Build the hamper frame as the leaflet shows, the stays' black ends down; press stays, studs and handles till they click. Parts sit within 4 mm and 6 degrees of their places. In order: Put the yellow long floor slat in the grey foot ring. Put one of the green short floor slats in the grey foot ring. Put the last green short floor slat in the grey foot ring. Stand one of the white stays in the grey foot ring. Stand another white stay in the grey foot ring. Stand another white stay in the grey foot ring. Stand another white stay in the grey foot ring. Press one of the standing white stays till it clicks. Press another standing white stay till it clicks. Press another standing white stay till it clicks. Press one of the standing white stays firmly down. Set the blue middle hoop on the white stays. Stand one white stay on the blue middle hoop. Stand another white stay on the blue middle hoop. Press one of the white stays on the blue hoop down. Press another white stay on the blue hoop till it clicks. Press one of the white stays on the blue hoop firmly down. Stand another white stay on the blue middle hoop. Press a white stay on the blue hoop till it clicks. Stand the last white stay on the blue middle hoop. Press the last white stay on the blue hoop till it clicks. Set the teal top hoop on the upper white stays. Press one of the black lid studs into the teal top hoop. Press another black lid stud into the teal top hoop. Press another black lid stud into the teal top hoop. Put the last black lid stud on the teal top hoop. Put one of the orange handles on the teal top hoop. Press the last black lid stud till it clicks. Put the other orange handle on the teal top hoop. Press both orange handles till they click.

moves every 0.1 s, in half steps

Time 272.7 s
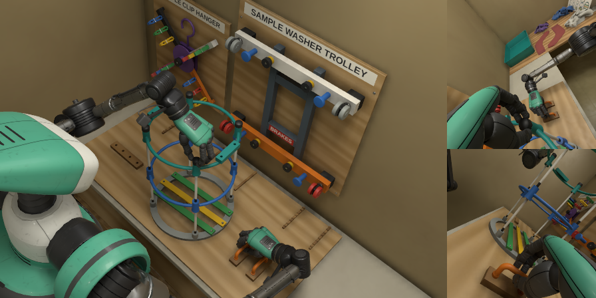C548 R536832449466588534438452562006t515538624i523558625m505558625r490540562l479539556e507784371 L498746464506600498415506553014t515469624i524440625m507439624r490457556l478458550e416751506

Rl500500498
Rr500500497l500500498 Lt502489497i498506498m499504498
Rl500500498 Lt501496499i499502499m500501499
Rr500501497l500501498 L500498500t500501500i500499500m500499500
Lt500501500m501499500
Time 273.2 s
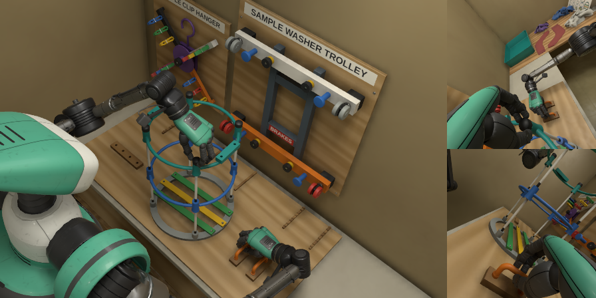C548 R536832449466588534438452562005t515538624i523558625m506558625r490541558l479540553e507784371 L498746464506600498415506553017t515470625i524438625m507438624r490457556l478458550e416751506

Lt500502500i500499500m500498500
Rt502520492r500501499l500501498 Lt500502500i500498500m500497500
Lt500506500i500494500m500494500r500501501l500501501
Li500494500r500501502l501503503
Rr499501499 Lt500503500m500497501r500502506l500501504
